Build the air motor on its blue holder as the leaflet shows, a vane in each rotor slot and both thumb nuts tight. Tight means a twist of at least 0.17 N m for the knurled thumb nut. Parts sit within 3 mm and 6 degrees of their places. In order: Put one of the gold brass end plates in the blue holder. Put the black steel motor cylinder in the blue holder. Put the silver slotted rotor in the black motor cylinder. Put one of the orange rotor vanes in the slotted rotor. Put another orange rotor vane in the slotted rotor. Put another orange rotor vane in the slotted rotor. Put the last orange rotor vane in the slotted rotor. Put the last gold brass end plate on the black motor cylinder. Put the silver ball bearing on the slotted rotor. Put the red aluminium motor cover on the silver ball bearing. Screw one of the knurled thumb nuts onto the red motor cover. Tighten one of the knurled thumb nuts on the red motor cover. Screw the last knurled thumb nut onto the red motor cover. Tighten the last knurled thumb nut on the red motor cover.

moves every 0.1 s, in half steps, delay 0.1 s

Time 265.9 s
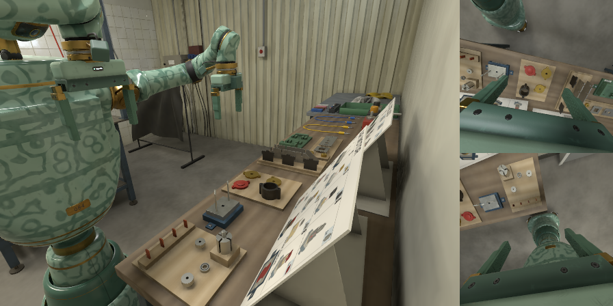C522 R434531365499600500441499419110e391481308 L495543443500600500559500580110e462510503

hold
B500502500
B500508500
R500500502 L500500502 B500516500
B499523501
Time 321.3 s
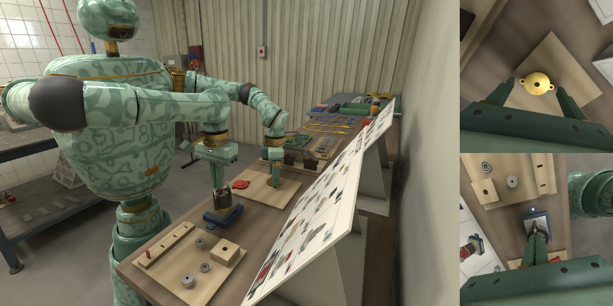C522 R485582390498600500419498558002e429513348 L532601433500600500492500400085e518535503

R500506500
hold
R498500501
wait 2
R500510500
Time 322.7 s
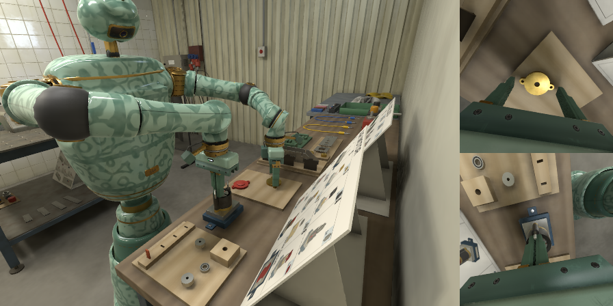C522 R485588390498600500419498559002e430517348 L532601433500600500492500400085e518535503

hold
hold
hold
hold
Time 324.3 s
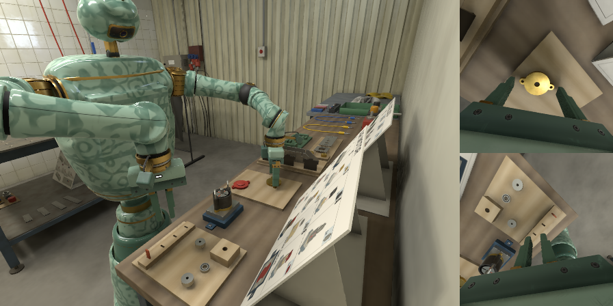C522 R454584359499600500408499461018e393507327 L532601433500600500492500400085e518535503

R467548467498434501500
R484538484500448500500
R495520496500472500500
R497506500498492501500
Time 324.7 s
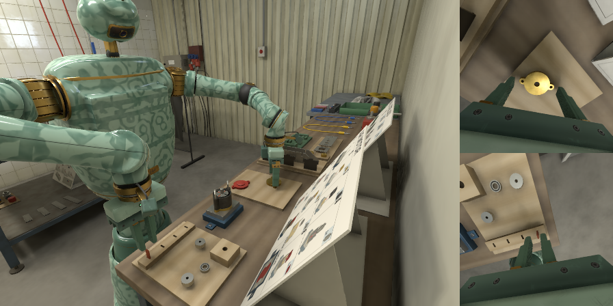C522 R446594352499600500439500421018e386510324 L532601433500600500492500400085e518535503

hold
R500498500500500500500
hold
hold
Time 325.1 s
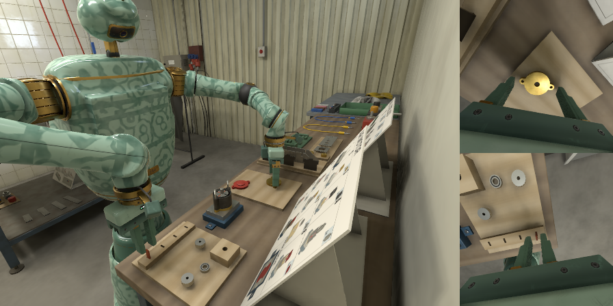C522 R446595351498600500442499419018e386510324 L532601433500600500492500400085e518535503

R498510501
R498522501
R500520500
R500512500
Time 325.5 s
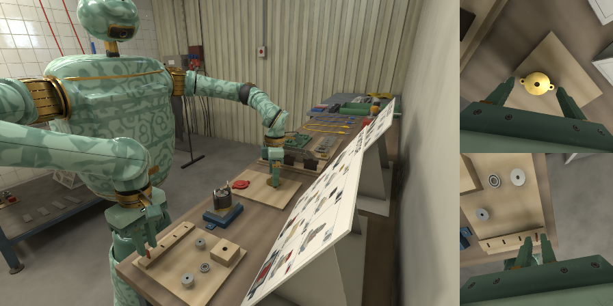C522 R446597351498600500442499419018e387511324 L532601433500600500492500400085e518535503

R500506500
hold
hold
R498498501499502498482
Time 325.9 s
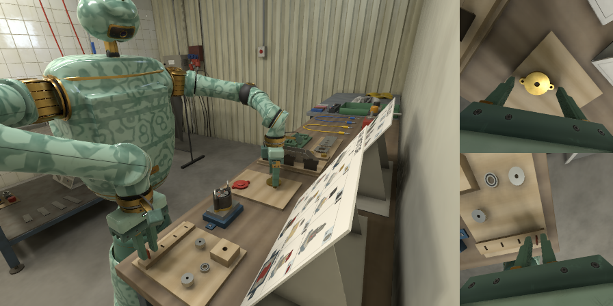C522 R446599351498600500442499419018e387513324 L532601433500600500492500400085e518535503

hold
R500498500500500500500
hold
hold
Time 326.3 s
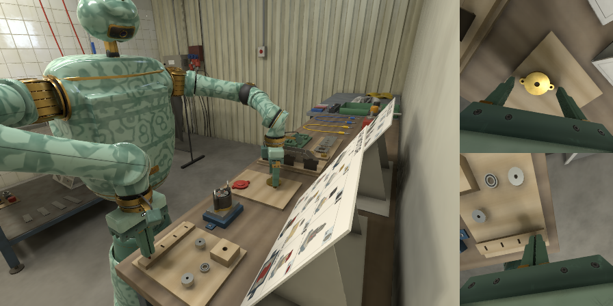C522 R446599351499600500441499419002e387512324 L532601433500600500492500400085e518535503

hold
R500486503
R500470503
R503446505
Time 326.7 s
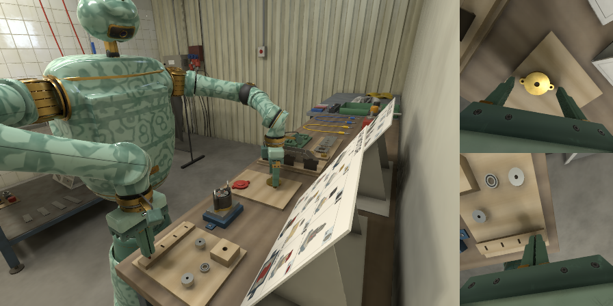C522 R446598351499600500441499419002e387512324 L532601433500600500492500400085e518535503

R510428510
R524418523
R538416536
R553424550
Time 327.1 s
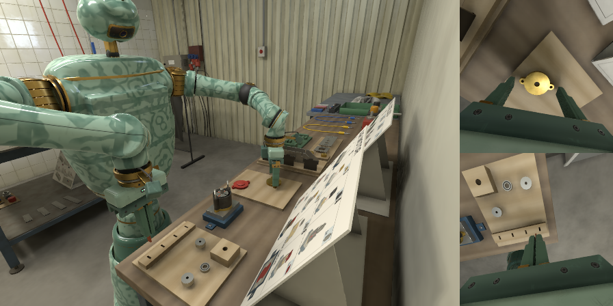C522 R449584354499600500441499419002e387505325 L532601433500600500492500400085e518535503

R565436559
R572450566
R577464570
R580478571502498499500
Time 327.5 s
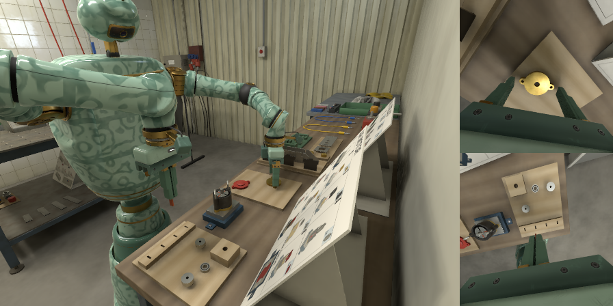C522 R464569367498600499441498419002e407496334 L532601433500600500492500400085e518535503

R581490572
R580506573
R577520570
R566538558
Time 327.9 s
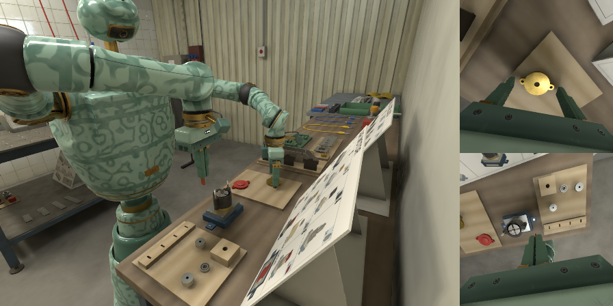C522 R482568383498600500442498419002e425498347 L532601433500600500492500400085e518535503

R550550543
R529548523
R511536509
R503520500
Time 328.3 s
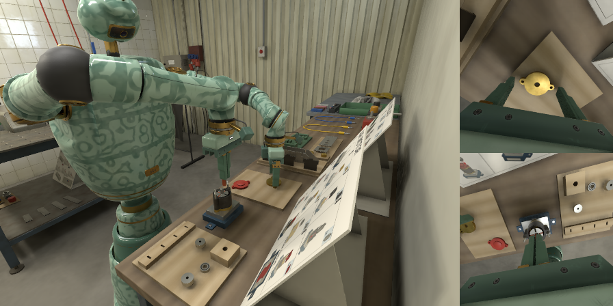C522 R491576391498600500442499419002e433504353 L532601433500600500492500400085e518535503

R499508498500500500500
hold
hold
hold
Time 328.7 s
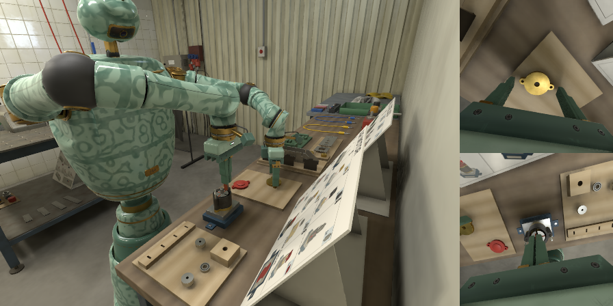C522 R491579391498600500442499419002e433505354 L532601433500600500492500400085e518535503

hold
R500504500498500501500
R500510500495502503500
R498512501495502503500
R498510501496500501500
R497510500
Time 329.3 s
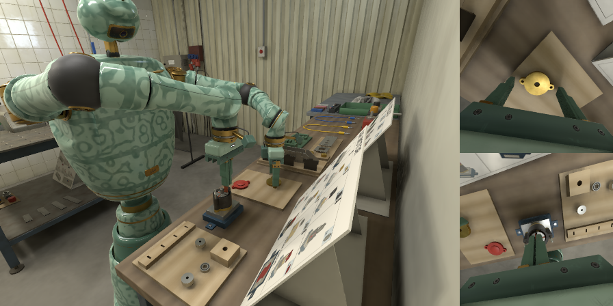C522 R491581391497600497441496419002e435506355 L532601433500600500492500400085e518535503

R497510500
R500510500
R500506500
R498502501
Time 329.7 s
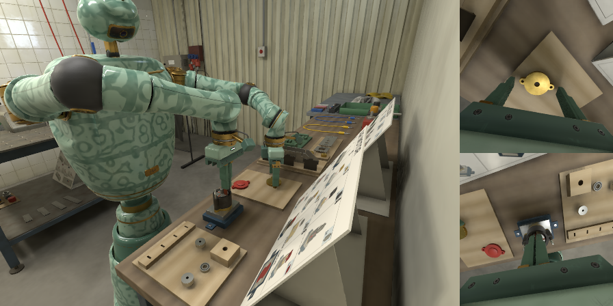C522 R491583391497600496442495419002e435507355 L532601433500600500492500400085e518535503

hold
hold
hold
R500510500
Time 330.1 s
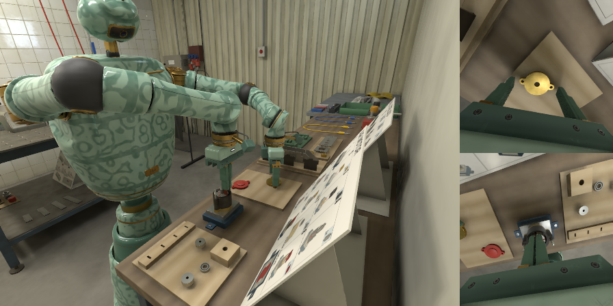C522 R491584391497600496442495419002e435507355 L532601433500600500492500400085e518535503

R500522500500502500500
R498524501
R498516501500502500500
R498508501
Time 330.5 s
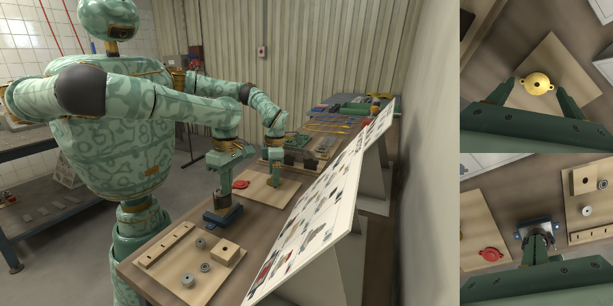C522 R491588391496600496441495420002e435510356 L532601433500600500492500400085e518535503

hold
hold
hold
R500498500500500500512
hold
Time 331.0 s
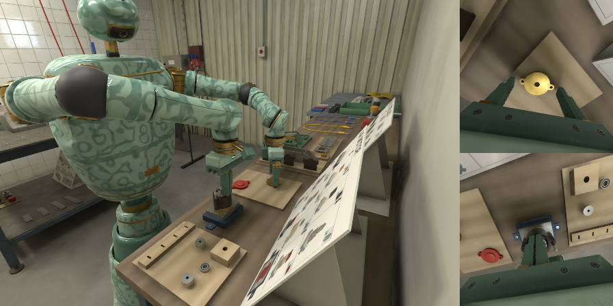C522 R491588391497600496440495420002e435510356 L532601433500600500492500400085e518535503

hold
hold
hold
hold
R498480501
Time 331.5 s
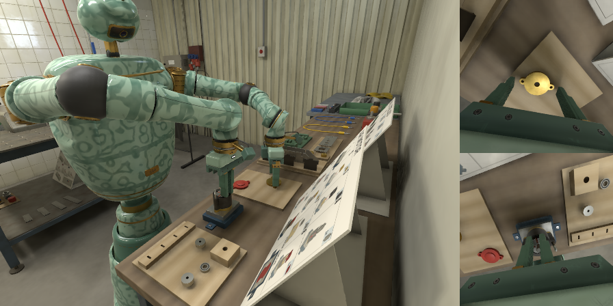C522 R491588391497600496440495420014e436510356 L532601433500600500492500400085e518535503

R497462495
R489452471500506500500
R478458445500514500520
R470474421500522500500
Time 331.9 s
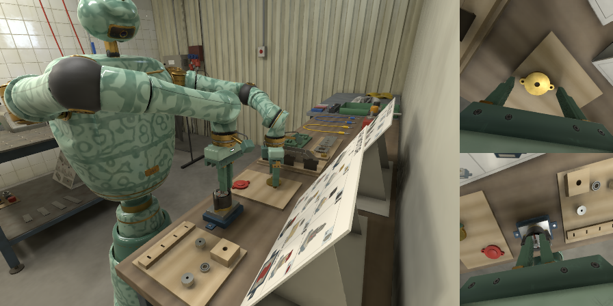C522 R490582388497600496439495421014e433506354 L532601433500600500492500400085e518535503

R464490405500530500500
R463500401500534497500
R463506401500538497500
R463512401502542499500
